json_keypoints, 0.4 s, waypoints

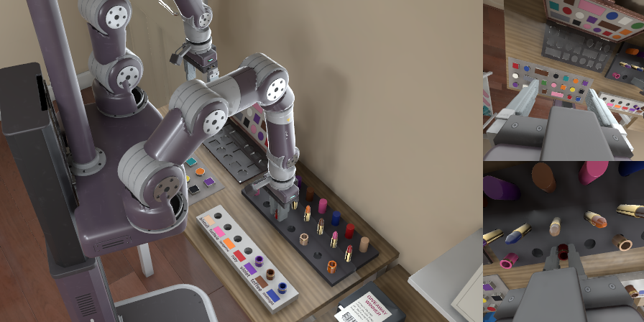R 399 -67 35, -1 0 -100, 28 -96 0, 20. L 294 276 254, 1 0 -100, 35 -94 0, 94. Base. Camera -28 -1000 1260, 23 67 -71, 94 -33 -1
{"right": {"points": [400.1, -66.0, 155.3, 393.8, -47.3, 35.3, 405.1, -85.9, 35.4]}, "left": {"points": [293.2, 275.5, 373.5, 313.6, 222.1, 253.6, 274.1, 329.0, 253.4]}, "base": [0.0, 0.0, 0.000]}

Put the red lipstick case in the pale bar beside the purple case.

{"right": {"points": [396.1, -69.4, 175.8, 390.9, -54.5, 55.8, 399.9, -85.4, 55.8]}, "left": {"points": [293.1, 275.4, 373.6, 313.6, 222.1, 253.6, 274.1, 329.0, 253.5]}, "base": [0.1, 0.0, 0.000]}
